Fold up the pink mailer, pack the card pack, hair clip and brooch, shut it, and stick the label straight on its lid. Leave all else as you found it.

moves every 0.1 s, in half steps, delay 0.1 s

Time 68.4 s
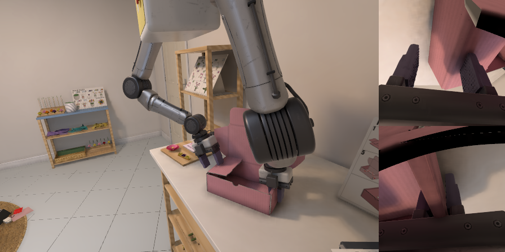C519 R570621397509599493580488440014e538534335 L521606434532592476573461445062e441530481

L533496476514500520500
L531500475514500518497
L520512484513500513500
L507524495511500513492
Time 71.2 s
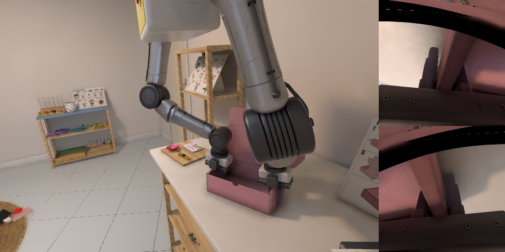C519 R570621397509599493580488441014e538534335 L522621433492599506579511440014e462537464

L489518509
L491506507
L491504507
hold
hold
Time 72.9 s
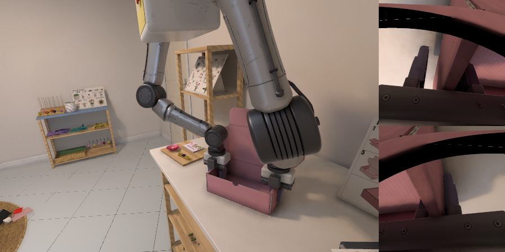C519 R569620398500600500580500440009e540533333 L523616432499600501580501440038e457536467

L489398505504504504500
R498504500 L475410509504510504540
R506504505500502500500 L454440519502520502540
R513504512 L435472527500532502540
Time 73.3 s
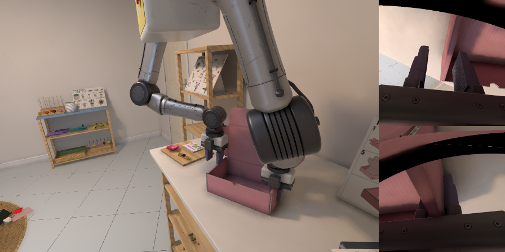C519 R569620398500600500580500440009e540534333 L517598434497600503575504434038e449534472

R518504520500504500500 L424490536500538502540
R520504520500504500500 L426492536500540500540
R518504518500504500500 L429494538498540500538e463472580
R518504518500506500500 L435496541498540500500e473470583
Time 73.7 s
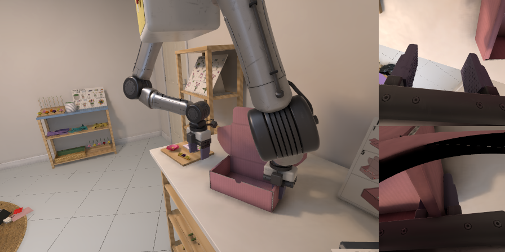C519 R573620402500600500579500438009e542534337 L501596442497600503553504415074e439528487

R518504520 L446496548500538500500e481470580
R518504520500504500500 L456498555500538500500
R518504518500504500500 L467500563498538502500
R518504518502504500500 L478502568498538502500
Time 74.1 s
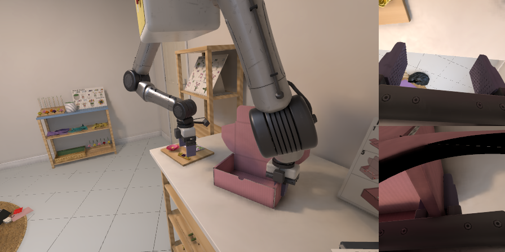C519 R576620405500600500577499436009e544535342 L491595453498600503526504404094e436521505

R520504518502504500500 L492502576498538500500
R520504520500506500500 L499504580498540500500
R518504520 L507504585500540500500
R516504518500504500500 L509504585500538500500
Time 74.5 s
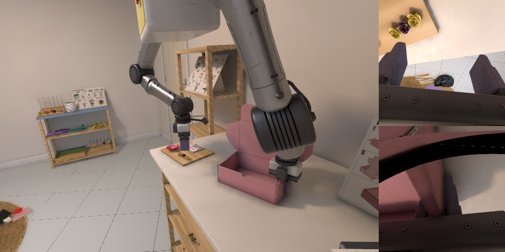C519 R580620409500600500575499433009e546535346 L490596471499600503497503400094e440514523

L507504585498538500500
R504504504 L507504585498538500500
L507504585500538500500
L507506583500538500500
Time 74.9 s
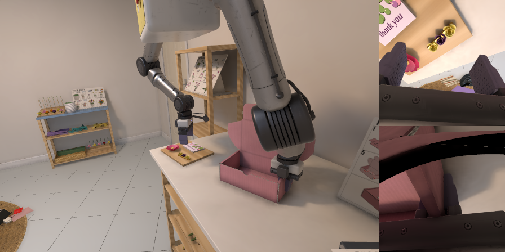C519 R582620410500600500574499433009e546535348 L492597489500600502468502405094e446504538

L509504585500538502500
L509504585498538502500
L507506583498538500500
L505510581500540500500
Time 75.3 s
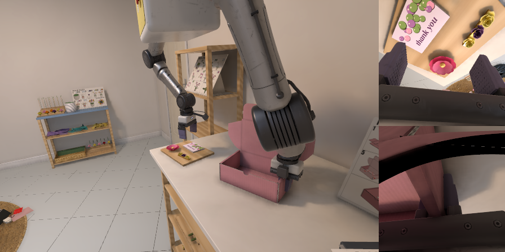C519 R582620410500600500574499433009e546535348 L493598507500600501442501418094e453494548

L504520569500540500500
L506534555498538500500
L504550535498538500500
L502558520500536500500
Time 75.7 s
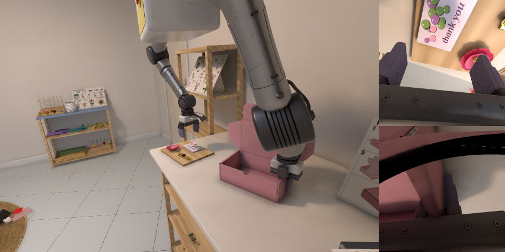C519 R582620411500600500574499433009e546535348 L494605519500600500421500439094e457493551

L499540508500522500500
hold
L500500502
hold
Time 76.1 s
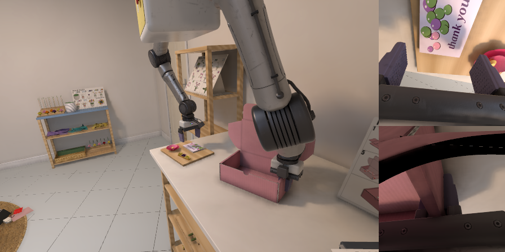C519 R582620411500600500574499433009e546535348 L494611520500600500415500447094e459496549

R500500500500500500500
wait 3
R500500500500500500529 L512516479
L522534462500498500500
L523544460
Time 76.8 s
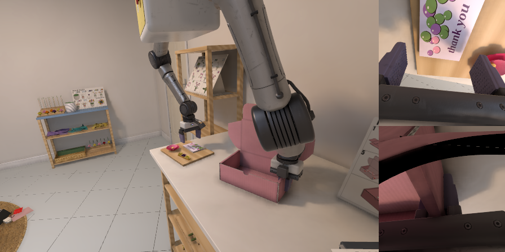C519 R582620411500600500574500433009e546535348 L497614516500600500416500446094e460501546

L515542477500498500489
L505532491
L500520498
L500510502
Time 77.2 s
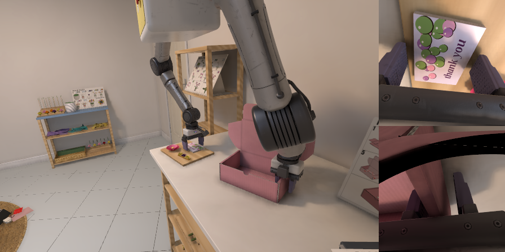C519 R582620410500600500574499433038e546535348 L498621513500600500416500445085e461507542

hold
hold
L500500500500500500460
L500500500500500500460
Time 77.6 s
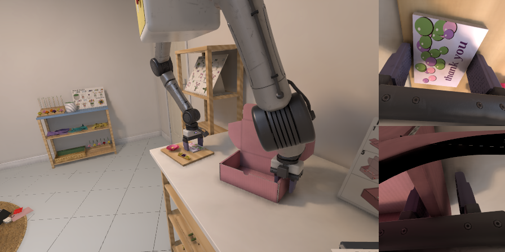C519 R582620411500600500574499433038e546535348 L499622513500600500416500445075e462508542

L500500500500500500460
L500500500500500500490
L500500500500500500490
L500500500500500500490
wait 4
R500448498498502498500 L500446496
R503394494496500496500 L504396484
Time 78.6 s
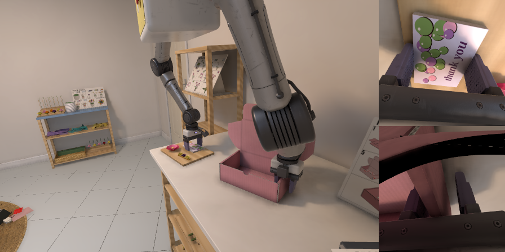C519 R582619410500600499574499433038e546535346 L499621513500600500416500445074e461505544

R507382489496488496500 L513392455
R514394483498472498500 L523420418
R521410474502454500500 L529454388
R523424472504442504500 L534482379
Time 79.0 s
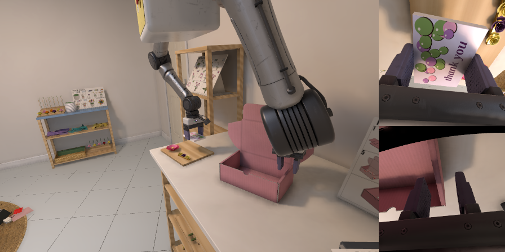C519 R584595408504600499582496443038e551530334 L502600501500600500416500445074e459502545

R525432473506436505500 L540494374
R525432475508436505500 L550494377
R524436481506436505500 L559496384500496500500
R527440491506436505500 L569496391500492500500
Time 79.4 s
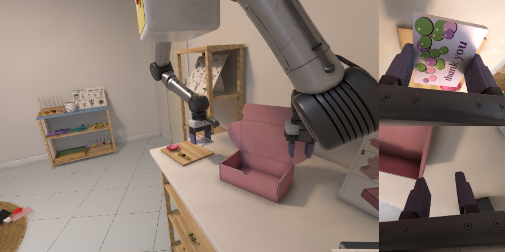C519 R589580402500600504599501487038e562521324 L512598475500600500416500445074e465520529

R531450510506436505500 L582496400500490500500
R533458526508436505500 L591498408500490500500
R535468544508436505500 L598498414500488500500
R536474556506436505500 L600498417500486500500
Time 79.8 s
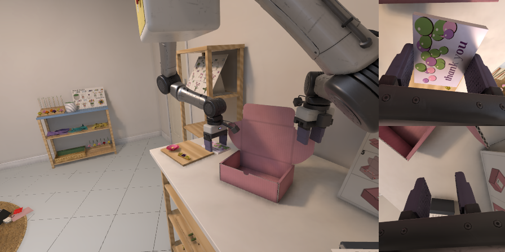C519 R595569405494600507594503535038e573514327 L530598454500600500421500439074e479533510

R537478563506436505500 L600498419500486500500
R536480558506440503500 L599498421500488500500e586520415
R522486537504462502500 L600498419498488500500
L597500420498488498500
